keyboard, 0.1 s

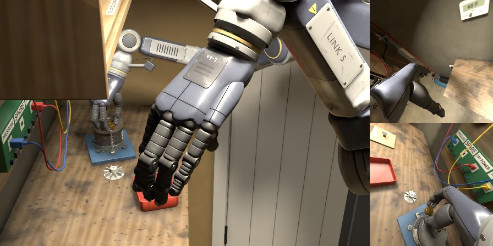R -214 703 1271, 1 100 1, -61 1 -79, 26, tips 17 26 125, 24 66 126, 6 67 125, -9 40 60, -21 40 54. L -7 326 497, -7 100 6, 66 1 75, 96, tips 15 12 123, 21 -106 124, 4 -106 125, -13 -107 122, -28 -104 102. Base. Camera 1678, 0 48 88, 100 0 0

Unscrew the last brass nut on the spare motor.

R> e11 z4 thumb -1 1 0 ring 0 0 1 little 0 0 1
